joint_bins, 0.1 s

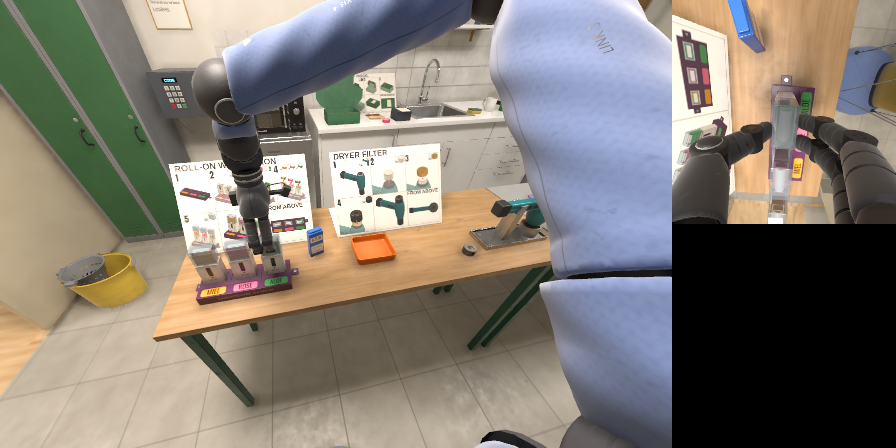R joints 124 11 -108 114 -65 25 10, 600 109 149, 1 1 -100, -100 -7 -1, 25, tips 0 -24 176, 15 24 177, -15 24 178. Torso joints 553. Base. Head -8 39. Camera 141 -15 560, 77 -11 -63, -15 -99 0

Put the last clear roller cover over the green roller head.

128 128 128 128 128 128 128 43 128 121 130 128 133 129 128 134 130 128 128 128 128 128 128
